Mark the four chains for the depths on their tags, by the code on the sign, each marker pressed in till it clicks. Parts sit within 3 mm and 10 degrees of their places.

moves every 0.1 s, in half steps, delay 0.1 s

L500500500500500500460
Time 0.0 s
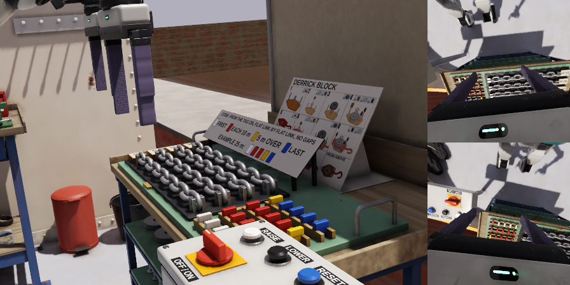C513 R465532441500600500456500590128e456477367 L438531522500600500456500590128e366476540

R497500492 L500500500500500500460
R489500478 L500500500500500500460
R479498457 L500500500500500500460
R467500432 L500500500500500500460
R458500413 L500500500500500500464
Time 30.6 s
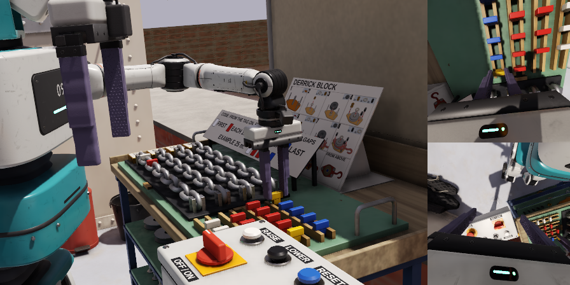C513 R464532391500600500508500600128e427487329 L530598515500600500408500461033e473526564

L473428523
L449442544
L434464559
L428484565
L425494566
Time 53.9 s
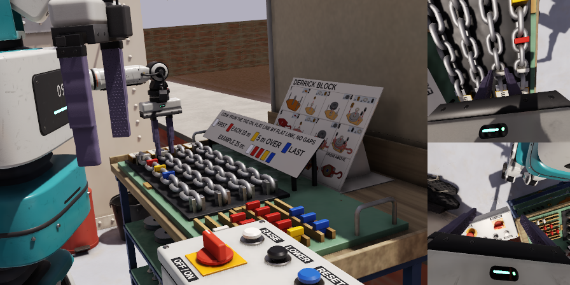C513 R464532391500600500508500600128e427487329 L454597625500600500408500461033e389529588

L500498500
hold
hold
hold
L500500500
hold
hold
hold
L500500500500500500515
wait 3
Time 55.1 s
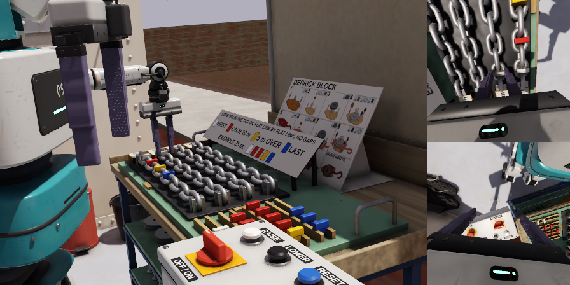C513 R464532391500600500508500600128e427487329 L454597625500600500408500461033e389529588

hold
hold
L500496500
L501480498
L506466492
L519458465
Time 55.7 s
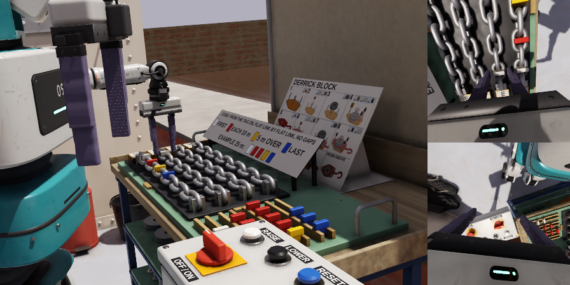C513 R464532391500600500508500600128e427487329 L455595625500600500408500461048e389529588

L535460437
L545474417e516504504
L549490408
L552498405
L551502402
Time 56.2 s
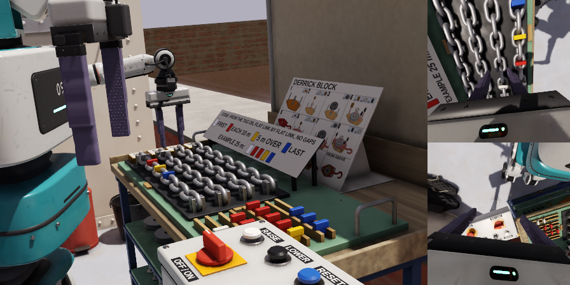C513 R464532391500600500508500600128e427487329 L464586607500600501408501461048e392528589

L551500402e541496511
L553500403e552498511
L553500403e556492510
L553500403e564490507
L551500404
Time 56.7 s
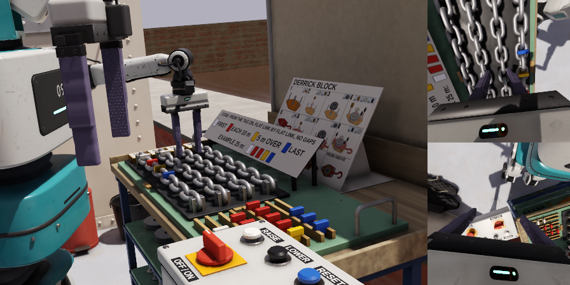C513 R464532391500600500508500600128e427487329 L478586580500600501408500461048e405526591

L551500404
L551500404
L553500403
L553500403
L552500405
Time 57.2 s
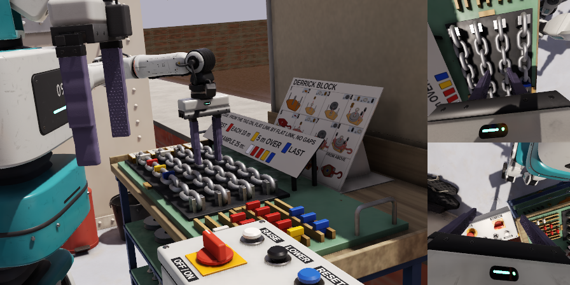C513 R464532391500600500508500600128e427487329 L492586553500600501408500461048e428522591

L552500405
L551500404
L551502404e589484452
L551506404
L549512412
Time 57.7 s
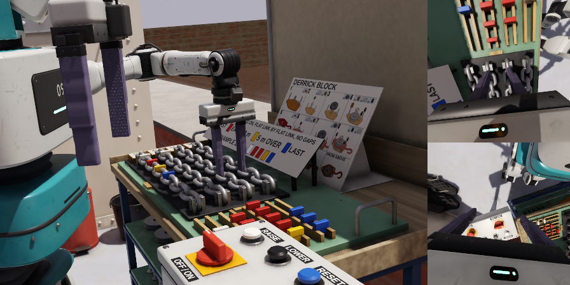C513 R464532391500600500508500600128e427487329 L506587526499600501408500460048e454519580

L542522424
L528526449
L513526473
L506520490
L503514499
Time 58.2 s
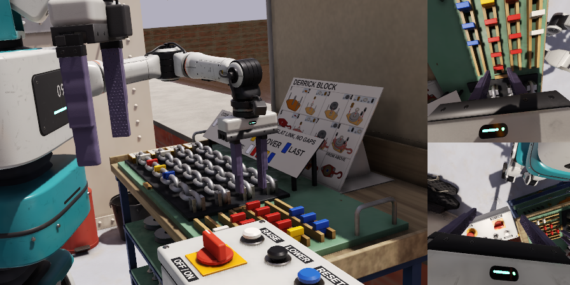C513 R464532391500600500508500600128e427487329 L515592509499600501408500460048e470520567

L500508500498500499500
hold
hold
L500516500
L500534500
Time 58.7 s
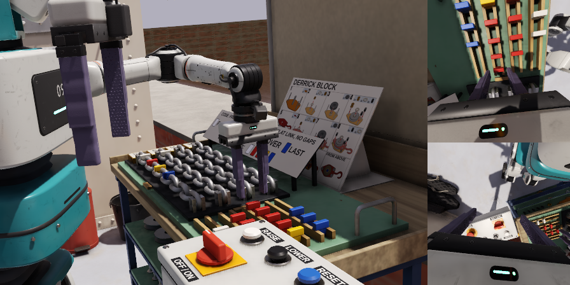C513 R464532391500600500508500600128e427487329 L516594508500600500408500460048e470521568

L500536500
L501526498
L500514500
L500504500
hold
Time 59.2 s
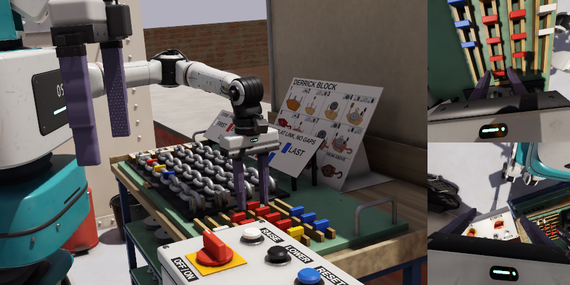C513 R464532391500600500508500600128e427487329 L516602508500600500408500460048e470524567

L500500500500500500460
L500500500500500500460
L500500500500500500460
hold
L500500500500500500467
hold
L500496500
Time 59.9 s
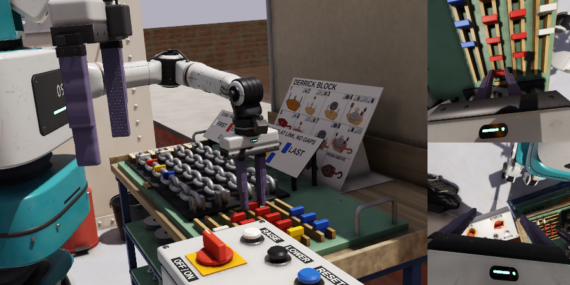C513 R464532391500600500508500600128e427487329 L516602508500600500408500460033e470524567

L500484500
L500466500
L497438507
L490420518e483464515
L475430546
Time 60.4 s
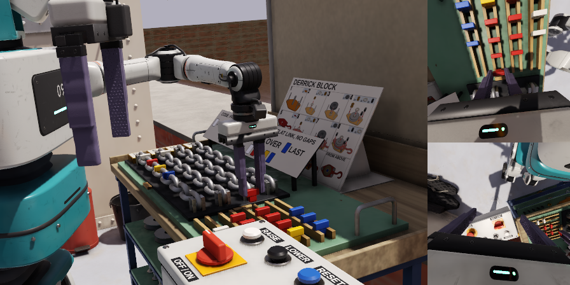C513 R464532391500600500508500600128e427487329 L515591509500600500408500460034e469521568

L459450574
L450474590
L448492595
L447500597
L447500597
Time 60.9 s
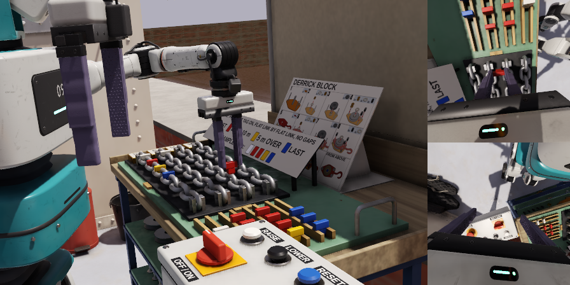C513 R464532391500600500508500600128e427487329 L503582531500600499408500460033e451518582

L448500595
L447500597
L447502597
L448502595
L448500595
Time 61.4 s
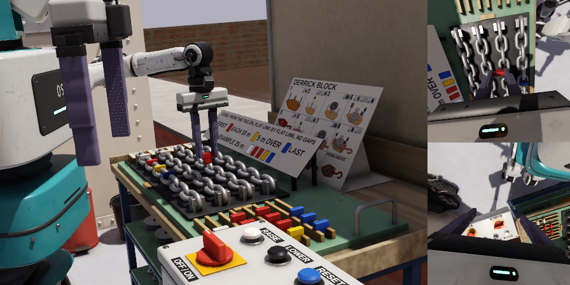C513 R464532391500600500508500600128e427487329 L489582558500600499408500461033e424523591

L447500597e421518498
L447500597e426520495
L448500595e434518492
L447500597
L448502595
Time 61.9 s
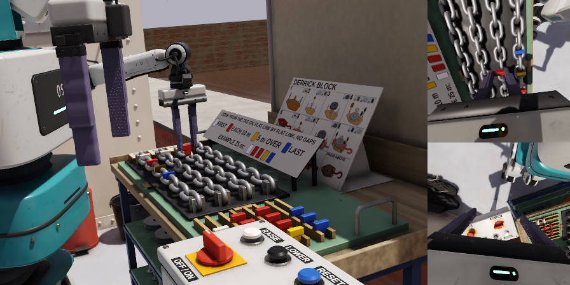C513 R464532391500600500508500600128e427487329 L474582585500600499408500460033e402527591

L450508590
L456512581e467508491
L469516559e479508493
L481518535e491506496
L490516518e496502498
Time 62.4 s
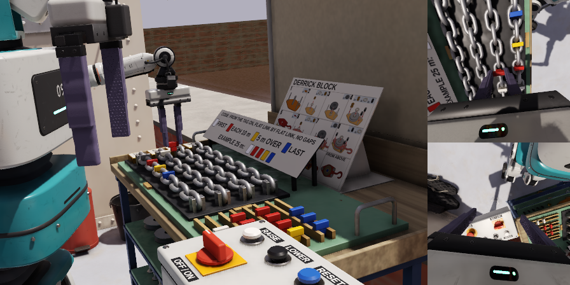C513 R464532391500600500508500600128e427487329 L463585606500600499408500460033e391529589

L498512506
L499506502
hold
hold
hold
L501514498
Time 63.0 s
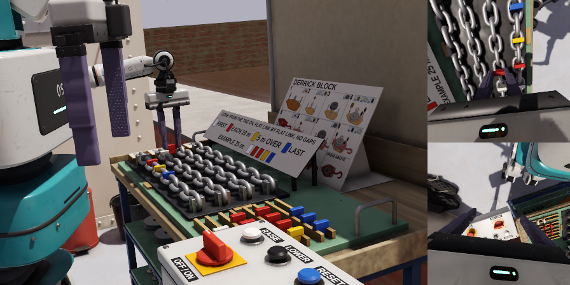C513 R464532391500600500508500600128e427487329 L462587608500600500408500460033e390530588

L501528498
L500534500
L500534500
L500534500
L500534500
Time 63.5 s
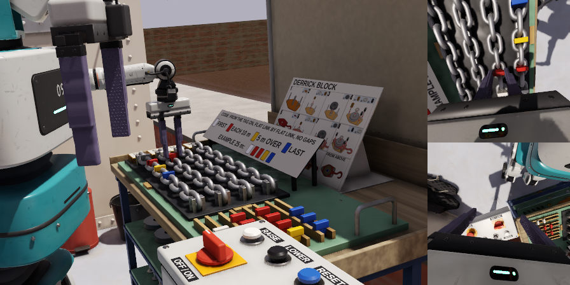C513 R464532391500600500508500600128e427487329 L462595607500600500408500460033e390529588

L500532500
L501532503
L499518502e496508498
L499500502e494508498
L500496500e498502499
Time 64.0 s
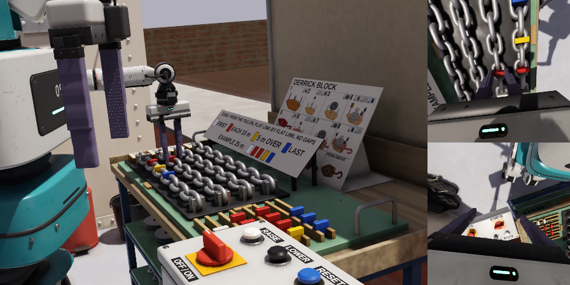C513 R464533391500600500508500600128e427487329 L462597607500600500408500460033e390529588

hold
hold
L502496501
L502496501500500500515
hold
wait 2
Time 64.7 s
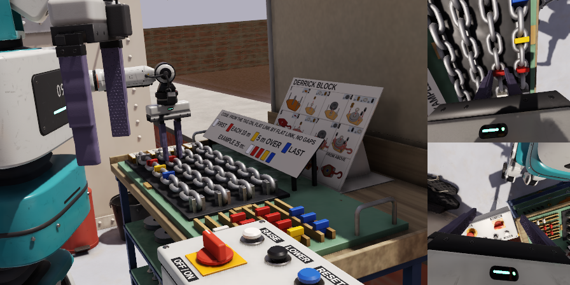C513 R464532391500600500508500600128e427487329 L462597607500600500408500460033e390530588

hold
hold
L498498499
L498486499
L502472494
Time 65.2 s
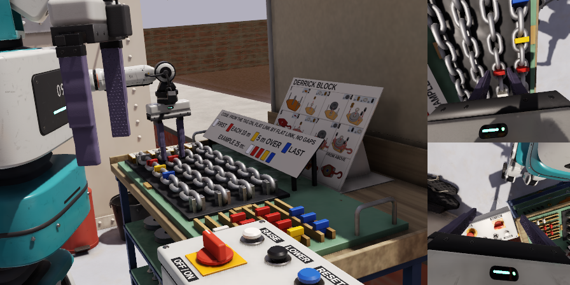C513 R464532391500600500508500600128e427487329 L462595607500600500408500460048e390530588

L512462470
L522460442e516504504
L531472420
L536488409
L537496405
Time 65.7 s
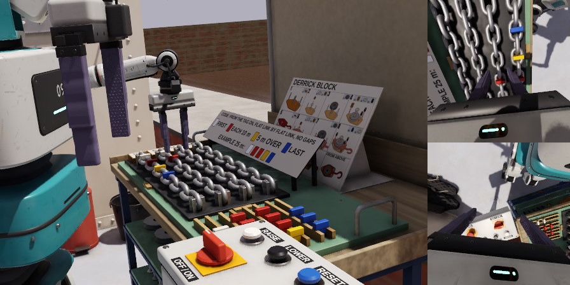C513 R464532391500600500508500600128e427487329 L468587593500600500408500460048e392529589

L538498403
L539500401
L538502403
L538500403
L538500403
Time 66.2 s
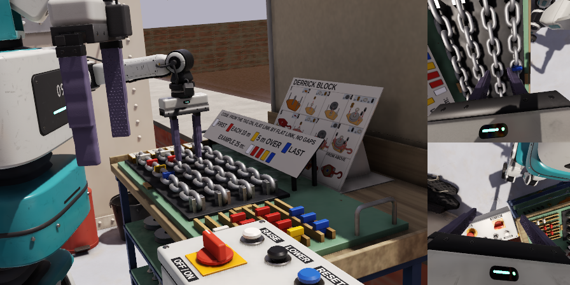C513 R464532391500600500508500600128e427487329 L478587567500600501408500460048e406526592

L538500403
L538500403
L538500403
Re500500500 L538500403e595480479
L538500403
